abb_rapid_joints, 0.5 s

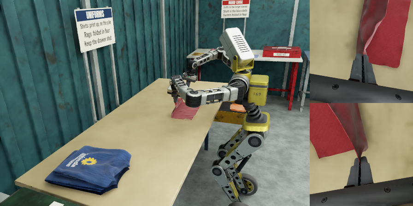R joints 119 40 -117 104 101 -69 -33, 480 -166 952, 21 5 -98, 98 1 21, 2. L joints 92 51 -84 106 98 -70 -38, 473 130 959, 19 -42 -89, -98 -1 -21, 2. Torso joints 346. Base. Camera -108 1711 1620, 40 -84 -37, -91 -41 -5
T_ROB_R: MoveAbsJ [119.0,40.4,-117.1,103.7,100.9,-69.3,-32.6], vmax, fine, tool0;
T_ROB_R: g_MoveTo 1.7;
T_ROB_L: MoveAbsJ [92.0,50.7,-84.1,105.6,98.2,-69.8,-37.6], vmax, fine, tool0;
T_ROB_L: g_MoveTo 1.8;
Set_torso [346.5];
Set_base [0.0,0.0,0.0];

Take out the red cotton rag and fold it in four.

T_ROB_R: MoveAbsJ [119.8,43.2,-117.9,112.1,98.0,-69.1,-26.6], vmax, fine, tool0;
T_ROB_R: g_MoveTo 0.3;
T_ROB_L: MoveAbsJ [91.1,54.3,-84.5,114.7,95.3,-69.2,-31.9], vmax, fine, tool0;
T_ROB_L: g_MoveTo 2.9;
Set_base [0.1,0.0,0.0];
